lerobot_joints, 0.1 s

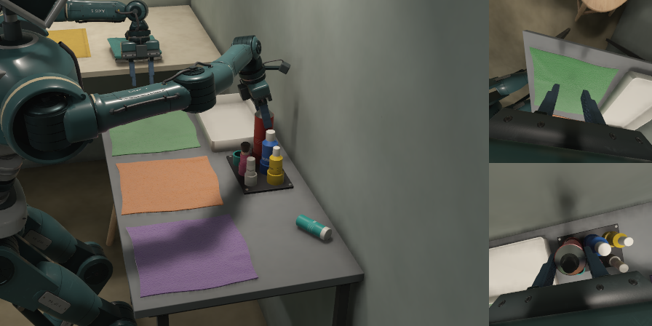R joints 93 2 -95 49 -97 80 -121, 631 -22 135, 25 -5 -97, -18 -98 0, 51. L joints 83 76 -84 100 -77 87 -77, 416 371 121, -5 -25 -97, 98 -17 -1, 42. Torso joints 317. Base. Camera -116 -1473 947, 37 78 -50, 91 -42 2
{"right_j1.pos": 92.9, "right_j2.pos": 1.8, "right_j3.pos": -95.4, "right_j4.pos": 49.4, "right_j5.pos": -97.3, "right_j6.pos": 80.1, "right_j7.pos": -121.1, "right_grip.pos": 47, "left_j1.pos": 83.0, "left_j2.pos": 76.0, "left_j3.pos": -83.5, "left_j4.pos": 99.8, "left_j5.pos": -77.2, "left_j6.pos": 87.1, "left_j7.pos": -76.6, "left_grip.pos": 38, "t1.pos": 316.8, "forward.pos": 0.0, "left.pos": 0.0, "turn_left.pos": 0.0}

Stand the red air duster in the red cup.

{"right_j1.pos": 92.5, "right_j2.pos": 1.8, "right_j3.pos": -95.7, "right_j4.pos": 49.5, "right_j5.pos": -97.5, "right_j6.pos": 79.6, "right_j7.pos": -120.9, "right_grip.pos": 37, "left_j1.pos": 83.0, "left_j2.pos": 76.0, "left_j3.pos": -83.5, "left_j4.pos": 99.8, "left_j5.pos": -77.2, "left_j6.pos": 87.1, "left_j7.pos": -76.6, "left_grip.pos": 38, "t1.pos": 316.9, "forward.pos": -0.1, "left.pos": 0.0, "turn_left.pos": 0.0}
